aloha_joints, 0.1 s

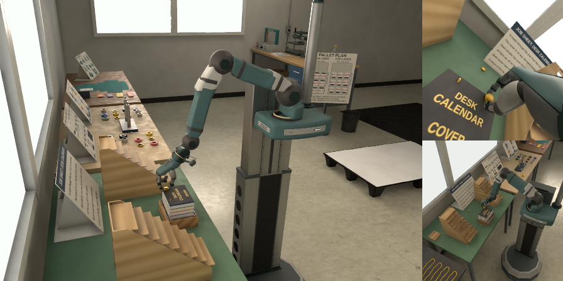R joints 95 59 106 -22 0, 31 -550 961, 0 0 -100, -8 -100 0, 9, tips 13 30 125, 19 62 126, 7 45 70. Torso joints 878. Base. Camera 1361 -820 1750, -87 31 -38, 33 94 2
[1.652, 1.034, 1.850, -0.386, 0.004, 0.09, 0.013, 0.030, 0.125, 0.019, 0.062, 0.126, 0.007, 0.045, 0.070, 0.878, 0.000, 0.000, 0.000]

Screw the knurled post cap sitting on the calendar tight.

[1.652, 1.033, 1.851, -0.385, 0.005, 0.00, 0.021, 0.044, 0.120, 0.017, 0.049, 0.122, 0.007, 0.045, 0.069, 0.878, 0.000, 0.000, 0.000]
